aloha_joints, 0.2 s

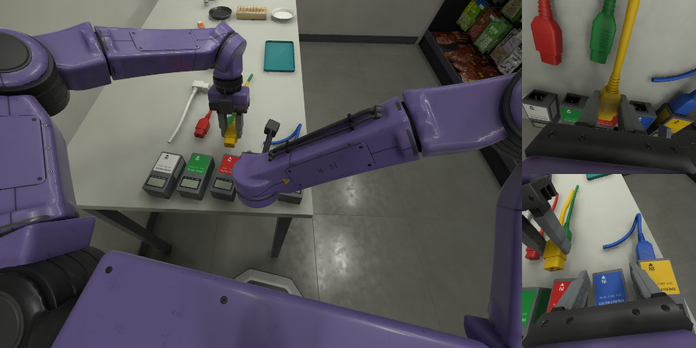R joints 124 -1 62 116 41 80 98, 441 78 68, 71 8 -70, 11 -99 0, 72. L joints 117 35 56 88 93 102 14, 504 185 73, -26 -3 -96, 9 -100 1, 33. Torso joints 640. Camera 117 16 540, 50 11 -86, 22 -98 0
[2.038, 0.612, 0.978, 1.532, 1.625, 1.778, 0.252, 0.35, 2.166, -0.024, 1.085, 2.030, 0.710, 1.396, 1.715, 0.76, 0.640]

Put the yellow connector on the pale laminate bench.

[2.067, 0.739, 0.905, 1.599, 1.571, 1.768, 0.164, 0.00, 2.248, 0.080, 1.144, 2.192, 0.784, 1.469, 1.714, 0.67, 0.640]
